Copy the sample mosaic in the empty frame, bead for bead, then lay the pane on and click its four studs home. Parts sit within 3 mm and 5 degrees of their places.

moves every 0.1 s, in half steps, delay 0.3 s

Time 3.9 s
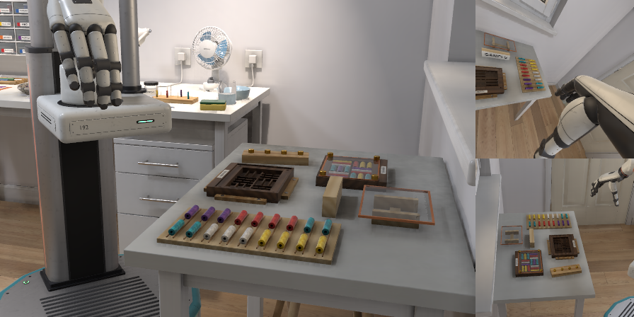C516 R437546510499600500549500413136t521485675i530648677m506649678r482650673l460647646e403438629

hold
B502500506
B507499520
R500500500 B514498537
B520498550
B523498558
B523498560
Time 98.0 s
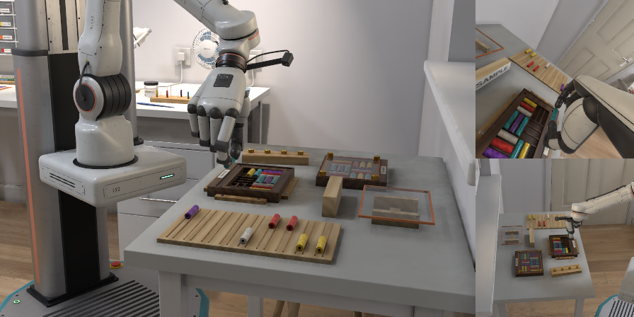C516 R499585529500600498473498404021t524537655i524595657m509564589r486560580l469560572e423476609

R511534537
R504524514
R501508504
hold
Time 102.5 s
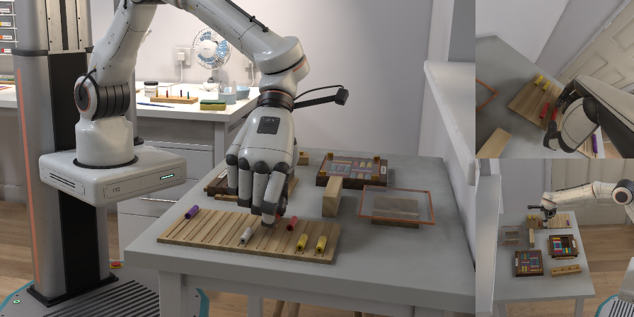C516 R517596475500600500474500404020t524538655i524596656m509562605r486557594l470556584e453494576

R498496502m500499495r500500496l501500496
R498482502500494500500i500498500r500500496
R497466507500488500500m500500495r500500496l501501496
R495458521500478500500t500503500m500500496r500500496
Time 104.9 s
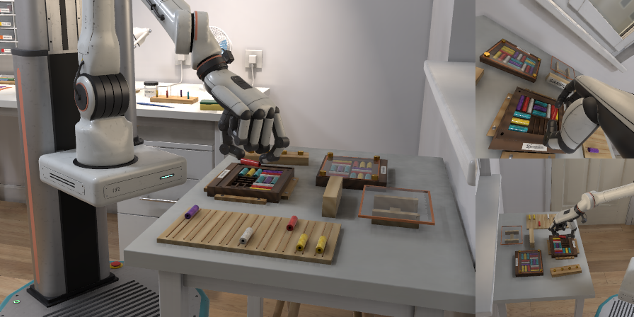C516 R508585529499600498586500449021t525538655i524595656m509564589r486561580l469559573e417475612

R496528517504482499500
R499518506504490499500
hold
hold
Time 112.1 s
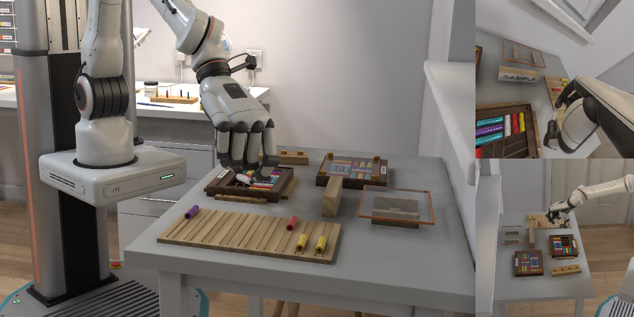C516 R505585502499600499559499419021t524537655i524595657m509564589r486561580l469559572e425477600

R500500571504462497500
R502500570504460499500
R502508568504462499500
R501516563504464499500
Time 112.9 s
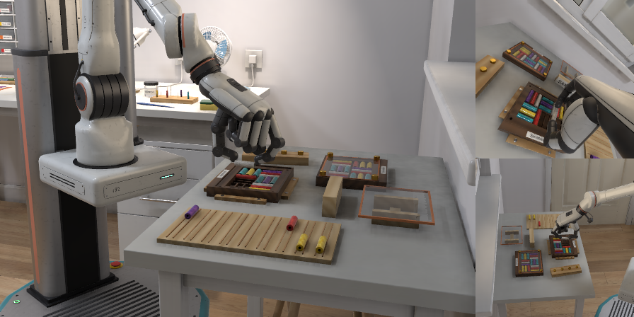C516 R506587532499600498594500465021t524537655i524595657m509564589r486561580l469559572e416475612

Rt501506498l500501500
R500498500502500500500t501504499i501496499m500499501
Rt500503499i500497499m500499503r500499502l501499502
Rm500499504r500499503l501498503
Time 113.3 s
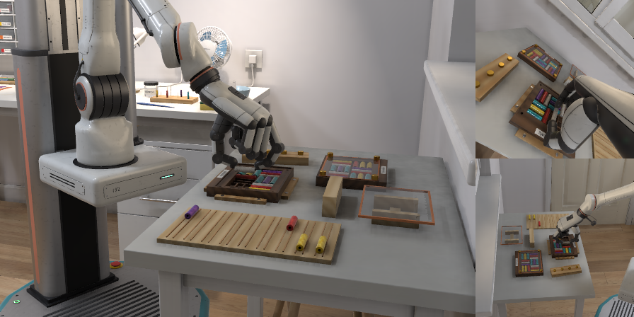C516 R506591535500600499596500474021t524537655i524595657m509564589r486561580l469559572e418475610

R498502500m500499504r500499503
R498512498r500499502l501499502
R498520498500498500500
R496516501
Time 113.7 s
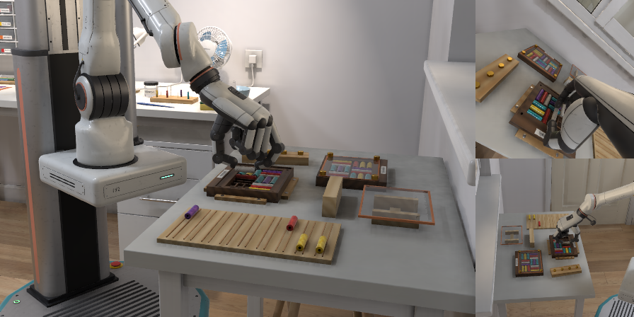C516 R506591535500600500596500474020t524537655i524595657m509563591r486560582l469558574e418475610

R494508501
R496506501t501504499i501496499l500501500
R498506500m500500499r500501499l500501499
hold
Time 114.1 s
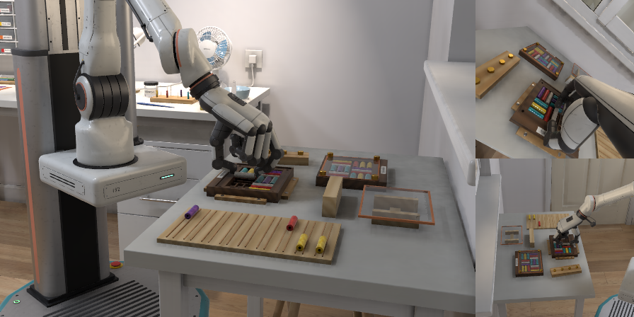C516 R505594535500600500597500475020t524537655i524595657m509563594r486559584l470557576e419476608

Rt500504498m500501498r500501498
Rt500505498i500495498m500501498r499501498l500501498
Ri500494497m500501497r499501497
Rt500504499i500496498m500500499r500500498
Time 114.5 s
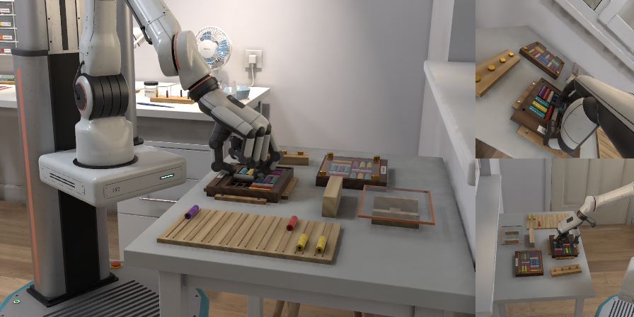C516 R505595535500600500597500474020t524538655i524595657m509563593r486560583l469558575e419476608

R498500502t500501500i500498500m500500501r500500501l500499501
Rt500499500i500501500
Rt500498500
R498496500t500497500i500502500
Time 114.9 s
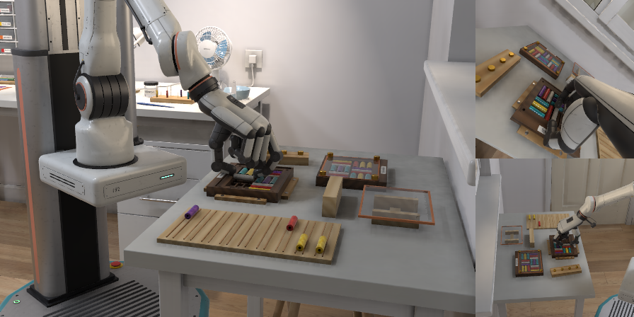C516 R505595535500600500597500474020t524538655i524595657m509564590r486561580l469559573e419476608

R498484498500506500500t500496500i500503500
R497472496500512500500t500495500i500504500
R492464487500522500500t500498500m500498506r500499503l501500502
R486466474500532500500m500499508r501496505
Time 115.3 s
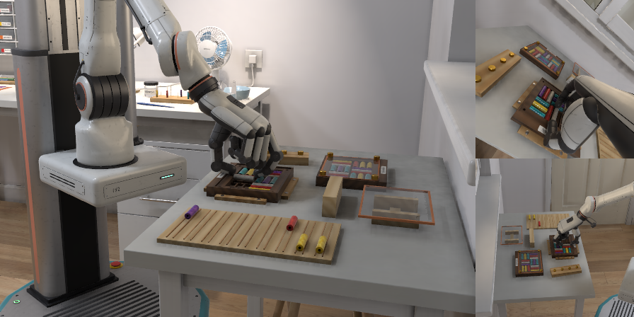C516 R505595535500600500597500475022t524537654i524596657m509564592r486561582l468558574e419476608

R483474464500536500500m500500509r500496506l502496505
R480482460498534500500m500500507r500499503l501497505
R478488459498534502500m500499505r500500503l501498504
R478492457498536502500r500500503l501500503
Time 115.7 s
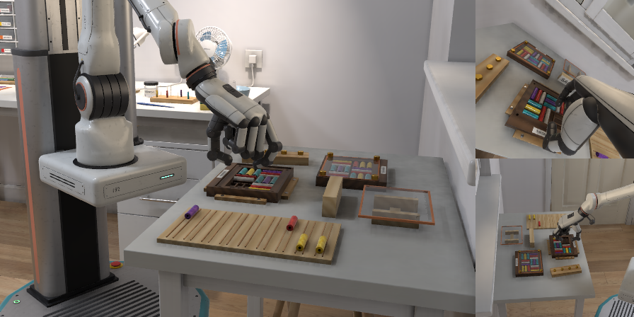C516 R503589532500600501591500459027t524533654i524600657m509562597r486559585l469558576e416475613

R477496455498536502500m500500502l501500503
R477496455498536500500r500500503
R478498457498536500500r500500503l500501502
R478500457498536502500
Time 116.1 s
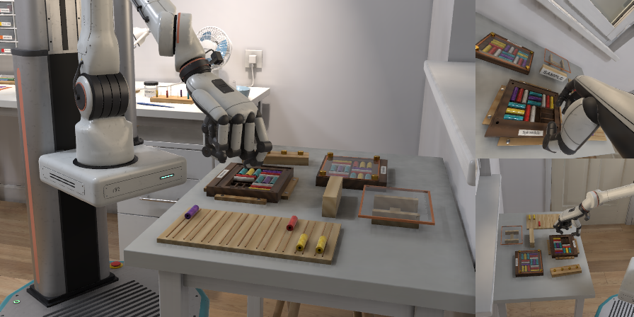C516 R499586523500600501577501436026t524533654i524600657m509561604r486557590l470555581e415475614

R477500455498536502500
R475498455496536503500
R476498457496536503500
R477500455498536502500
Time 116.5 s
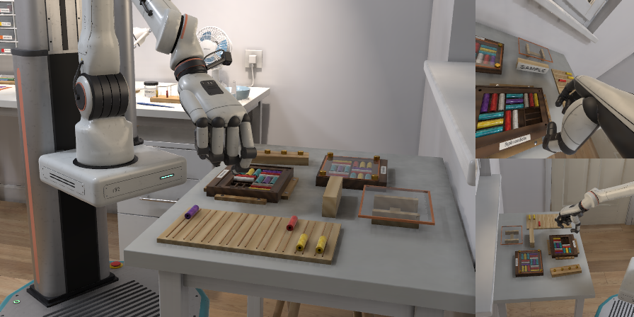C516 R495586514501600502557501418026t524533654i524600657m509562606r486557594l470555584e416475612

R477500455498536502500
R477502455498536502500
R477502455498536502500
R477506455499536504500
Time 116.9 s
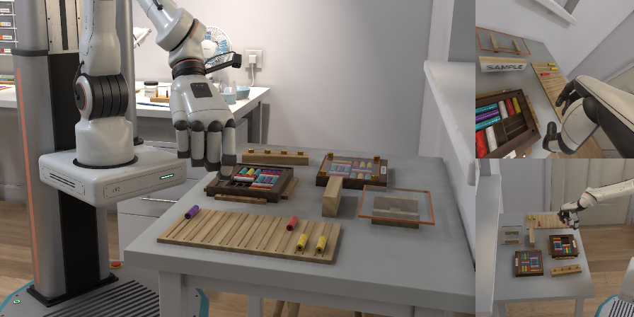C516 R490586504501600501532501405026t524533654i524600657m509562606r486557594l470555584e419476608

R478510459498536502500
R478514461498536502500
R481522464498536502500
R486530472498534502500
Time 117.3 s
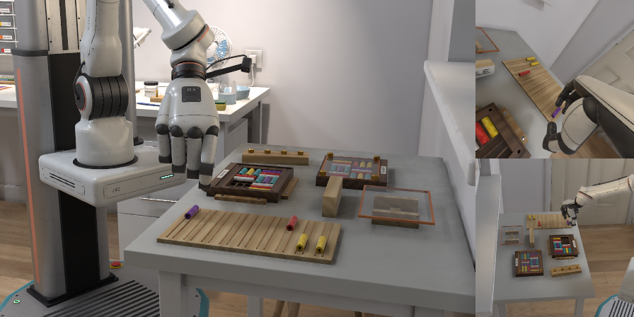C516 R485587494501600501505501400026t524533654i524600657m509562606r486557594l470555584e424477601

R492534483498524502500
R495532495498514502500
R498520500498506502500
hold
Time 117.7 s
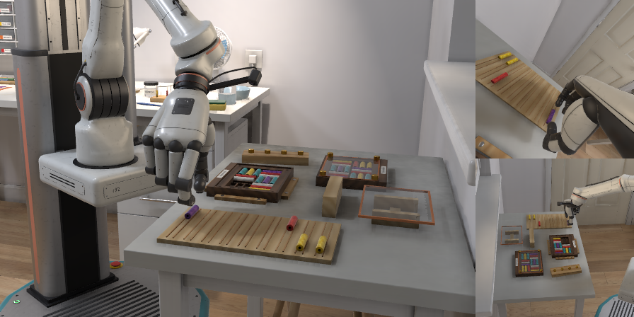C516 R482591486501600501478501402026t524533654i524600657m509562606r486557594l470555584e429479593

hold
hold
Rt500506500i500494499
hold
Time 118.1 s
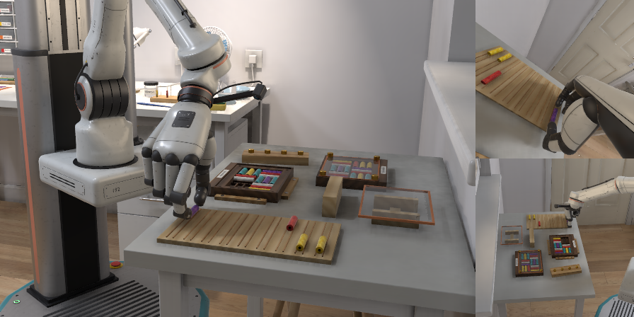C516 R481596485500600500472500404026t524533654i524600657m509562606r486557594l470555584e432481590

Ri500495500
Rt500500501i500499500
R498500500t500500499i500498499m500500499r500500499
Rt500502498i501496498m500500496r500501496l500501497
Rt500505498i501494498m500499495r500500496l501500496
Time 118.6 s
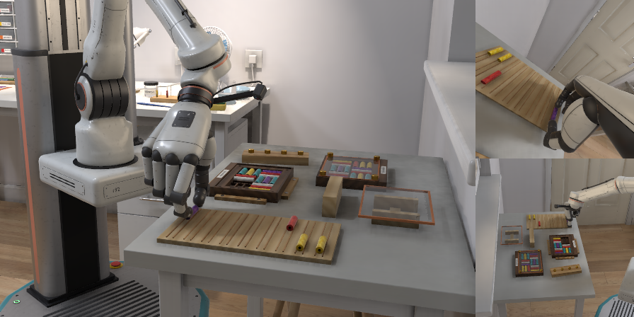C516 R481596485500600500472500404020t524538655i524596656m509562606r486557594l470555584e432481590

Rm500500495r500500496l501501496
R498490502500498500500t501506498m500500495r500500496l501501496
R500476502500494500500m500500496r500500496
R503466508500486500500t501507498i501494498m500500496r500501496l500501497
R506464515500474500500m500500496r500501496l500501497
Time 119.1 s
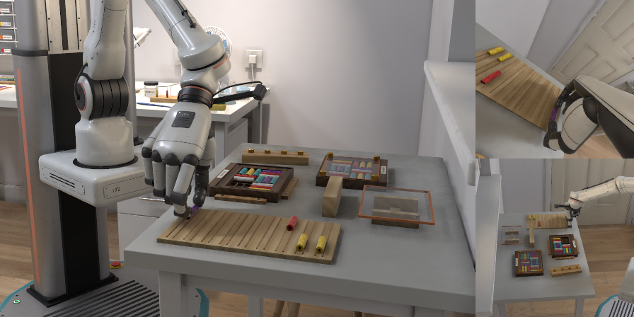C516 R481596485500600500472500404020t524537654i524595656m509561601r486557590l470556581e432481590

R510468525500466500500m500500496r499501496l500501497
R515474534500464498500m500500496r499501496l500501497
R518482538500464498500
R518488538500466498500m500501497r500502498l500501498
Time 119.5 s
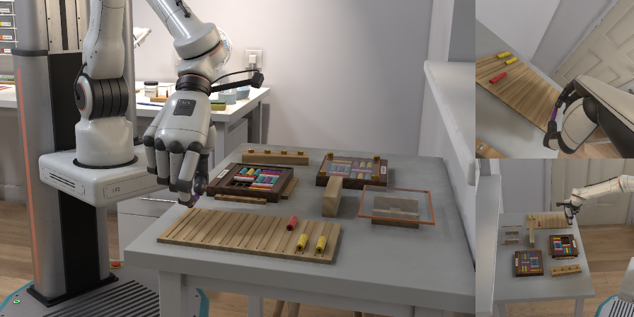C516 R482590487499600500483500401020t524537654i524595656m509562595r486558585l470558576e429479595

R520492540502466498500
R520494542502464500500m500502498r500502499
R520496542502464500500
R520498542502464498500
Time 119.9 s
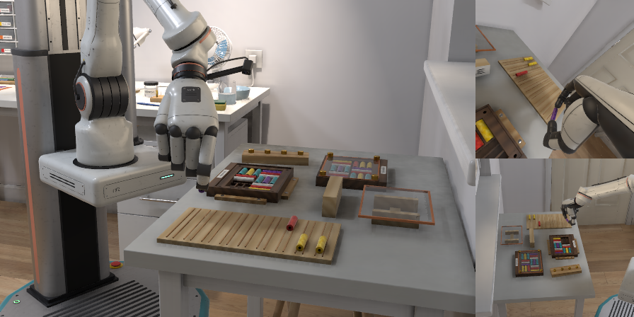C516 R486586494499600499510499401020t524537655i524595656m509562591r486559581l469559573e423477602

R520498542502464498500
R520498540502464498500
R520500542504464497500
R520500542504464497500
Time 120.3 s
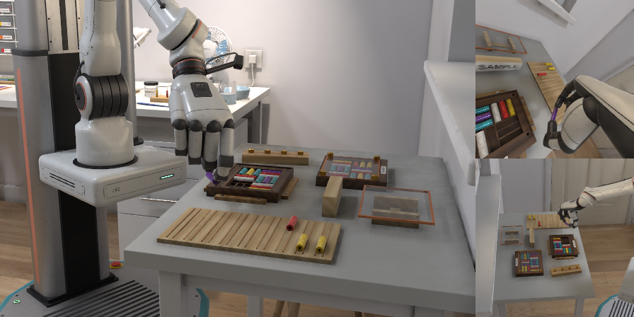C516 R490585504499600499537500407021t524537655i524595656m509564589r486560580l469559573e419476608

R520500542502466498500
R520500542502466498500
R522498541504464497500
R522498541504464497500
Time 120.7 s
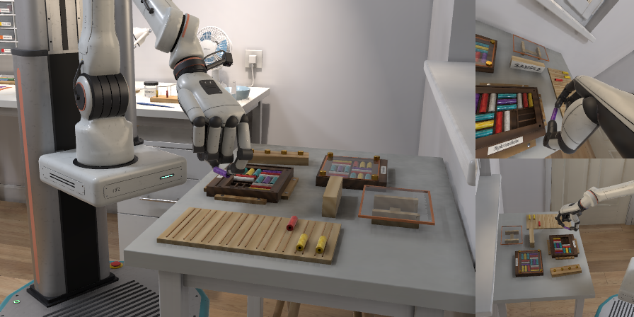C516 R494585512499600499561500421021t524537655i524595656m509564589r486560580l469559573e417475611

R522500541504464497500
R520504542502464498500
R520508540502464498500
R519514538504464497500
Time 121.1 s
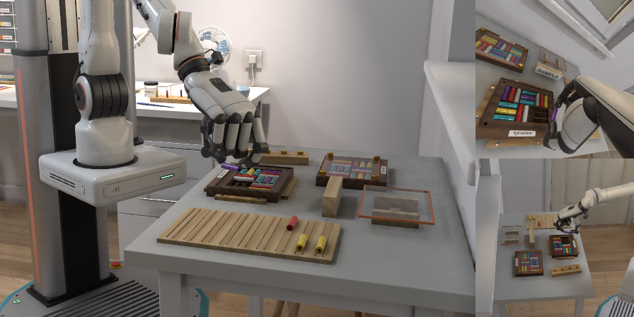C516 R499585521499600499579500439021t524537655i524595656m509564589r486560580l469559573e416475612

R514520528504470497500
R508524515502478498500
R501520506502488498500
R498510502
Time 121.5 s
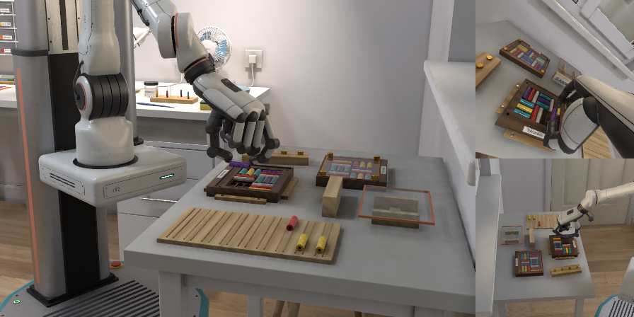C516 R503587529499600499593500463021t524537655i524595656m509564589r486560580l469559573e417475611

hold
R500500502502500500500
hold
hold
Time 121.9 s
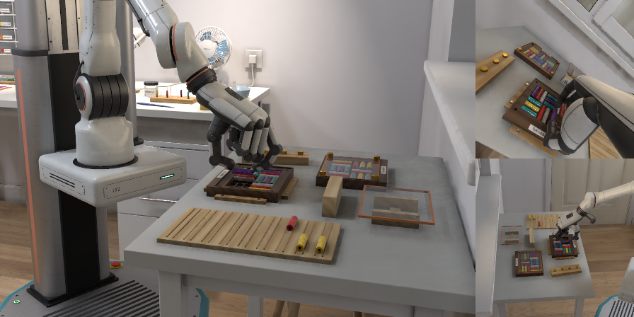C516 R504591531500600499596500473021t524537655i524595656m509564589r486560580l469559573e419476608

hold
R498510498500502500500
R497522496
R496518499500502500500
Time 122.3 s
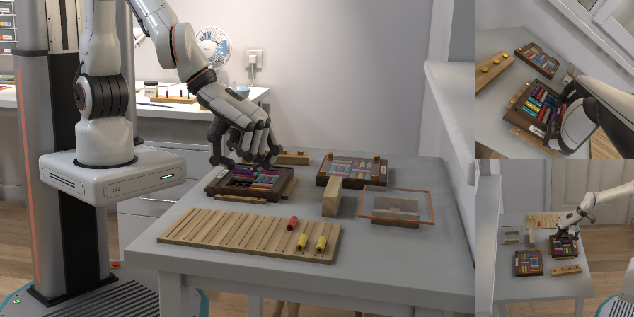C516 R504591532500600500596500473021t524537655i524595656m509564589r486560580l469559573e419476608

R494508501
R496504501
R498506500
hold
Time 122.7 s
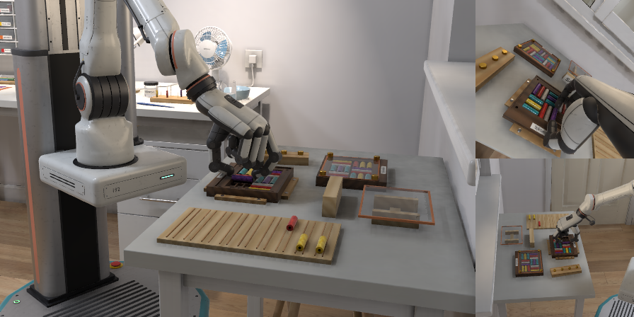C516 R504595531500600500596500472021t524537655i524595656m509564589r486560580l469559573e420476606

hold
Rt500505499r499501499
Rt500503499i500497499
R496500503t500499500i500501500r500499500
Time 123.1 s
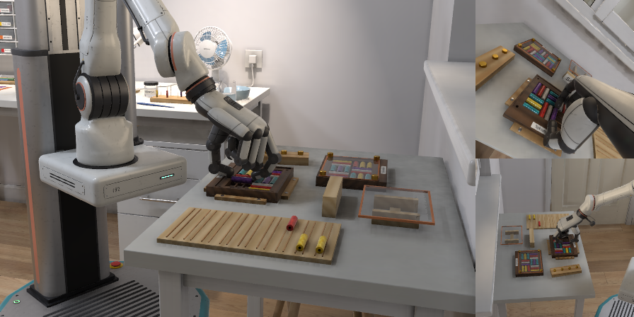C516 R504595531500600500596500472021t524537654i524595657m509564589r486560580l469559573e420476606

Rr501499500
R498494500t500497500i500502500
R500482498500506500500t500496501i500502500
R501468494500514500500i500503500m500499503r500500502l500499502
R507462481500524500500t500498500m500499508r499499502
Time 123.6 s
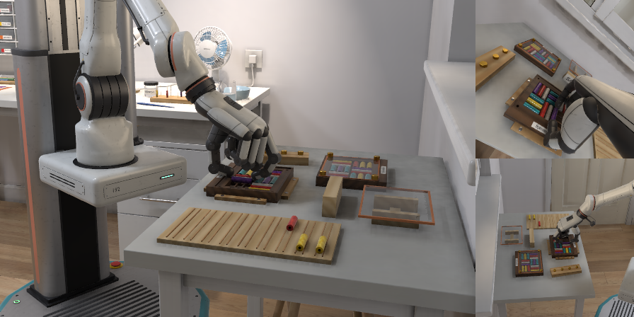C516 R504596531500600500596500472021t524538654i524597657m509564589r486560580l469560573e420476606

R513466464500532500500m500497511r499498508l501497507
R516474453500536500500m500498510r500498506l501499504
R517482449498538500500m500500508l501498507
R519490447498538500500r500500503l501499506
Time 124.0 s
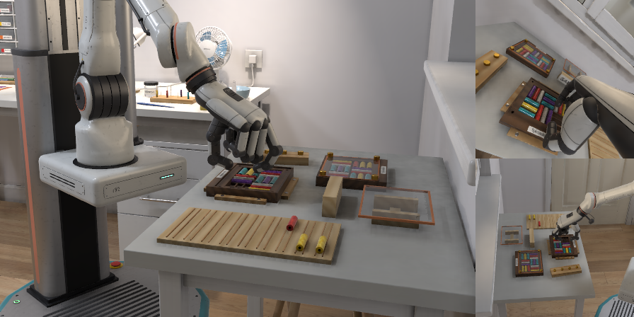C516 R504590529500600500593500462026t524534655i524599657m509563592r486559581l469559574e418476609

R519494447498536500500m500501503r500500503l501498504
R517496447498536500500t499500500r500500503l500500502
R517498447496536501500r500500503l500500501
R517500447496538501500r500500503
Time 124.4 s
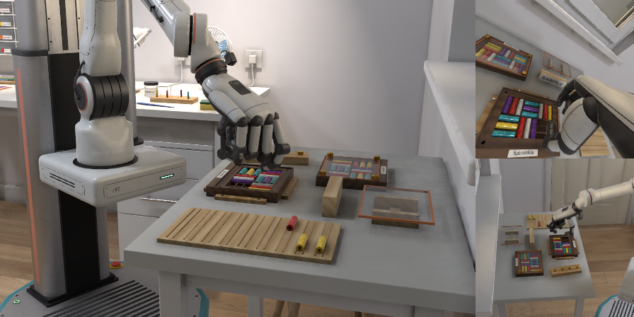C516 R508586518500600501578501438026t524533654i524600657m509562604r486557588l470556582e421476606

R518500445498538500500
R518498445498536502500
R518498445496538503500
R519500447496538501500
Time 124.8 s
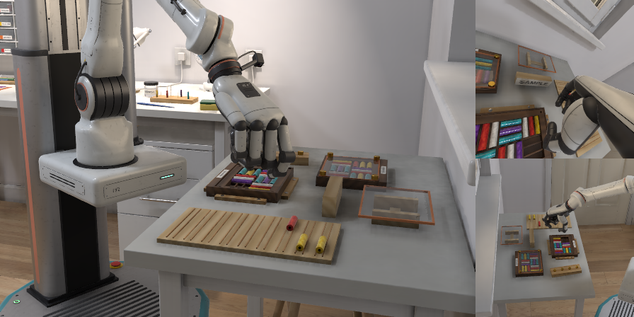C516 R513586507500600501558501418026t523533654i524600657m509562605r486557592l469555584e427477600

R519500447496538501500
R516502445498538502500
R516504445498538502500
R517508447498538502500
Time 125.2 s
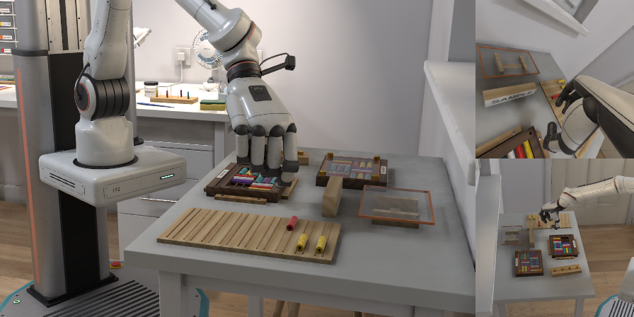C516 R517586495501600501532501405026t523533654i524600657m509562605r486557593l470555584e435481592

R519510449498536500500
R515520451498536500500
R512532458498536502500
R509538475498528502500
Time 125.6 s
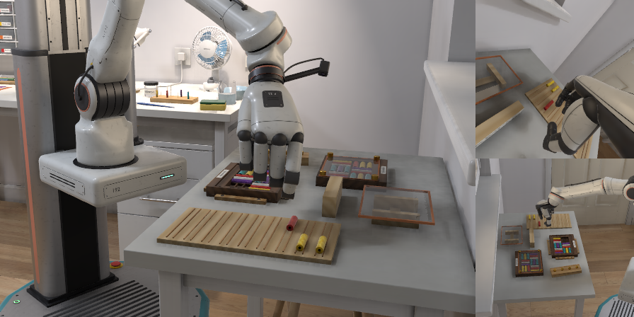C516 R522587483500600501503501400026t523533654i524600657m509562605r486557593l470555584e446487583

R505538489498518500500
R500524498498510500500
R498508500
hold
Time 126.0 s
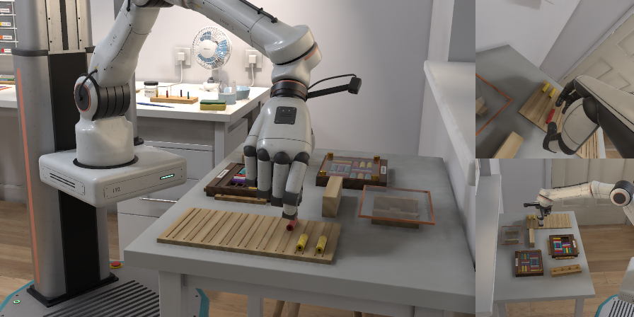C516 R525593474500600501478501403026t523533654i524600657m509562605r486557593l470555584e456497574

hold
Rt501503500i500498499
Rt501506500i500495500
Rt501506500i500495500
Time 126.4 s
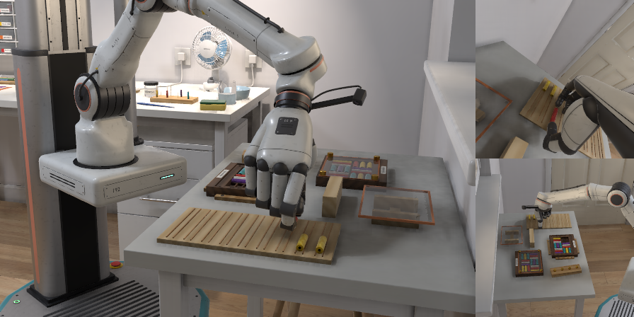C516 R525596473500600500473500404026t523533654i524600657m509562605r486557593l470555584e457498573

Ri500495500
Rt500498500i500499500
Rt500501499i501497499m500500499r500500499l501500499
Rt500504498i501495498m500499495r500500496l501501496
Ri501495498
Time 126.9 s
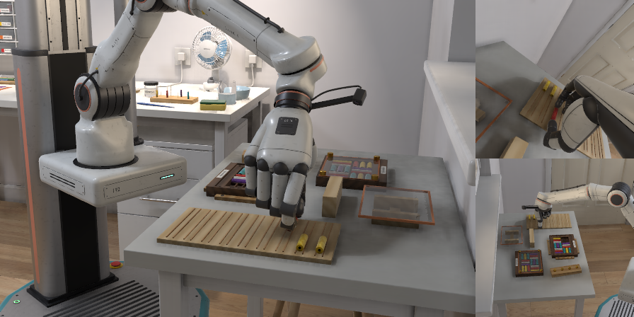C516 R525596473500600500474500404020t524538655i524596657m509562605r486557593l470555584e457498573

R498498502t501506499i501493498m500500495r500500496l501501496
R499484504m500500495r499500496l501501497
R497464507i500494498r499500496l501501497
R488452530t500504499i500497499m500500496r500501496l500501497
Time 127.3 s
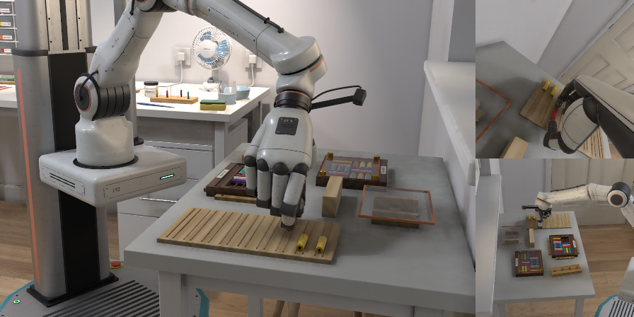C516 R525596473500600500474500404020t524537654i524595656m509561601r486557590l470556581e457498573

R476456558i500498499m500500496r500501496l500500497
R471466577i501497499m500501497r500502498l500501498
R468480585
R466492588t500504498m500501500
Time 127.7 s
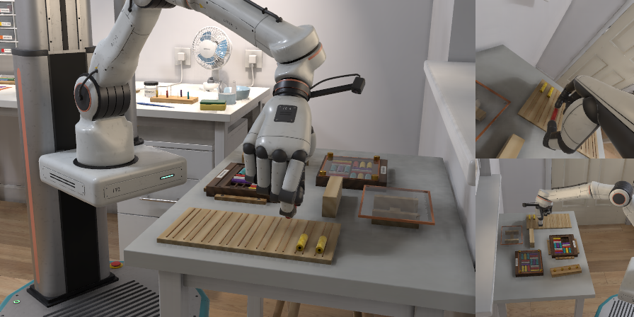C516 R524590476500600500474500404020t524537655i524594657m509561596r486558585l470558577e455495576

R466498586t500505498i500496498m500501499r499501499l500500499
R466500588i500495498m500501498r499501498
R466500588t500506498i501494498m500501497r500501497l500501498
R466504586r500501497
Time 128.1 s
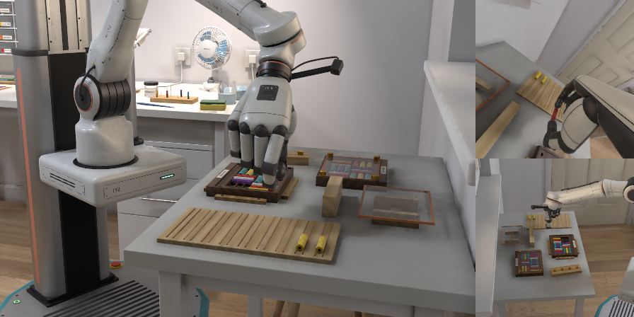C516 R517585494501600499474499404020t524537655i525595657m509562593r486559583l469558575e445485589

R468512585r500501498l500501498
R475524562m500500499
R485532534
R494526513
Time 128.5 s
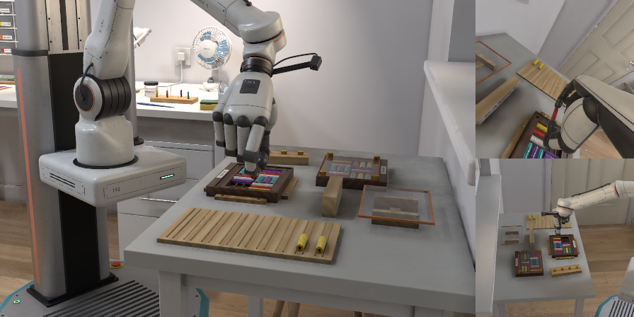C516 R510585513501600499474499404021t524537655i524595657m509564590r486560580l469559573e435479600

Rt500505498i500495498
R498500500t500504498i500496498
Rt500503499i500497499m500500501r500500501l501499501
Rm500499503r500499502l501499502
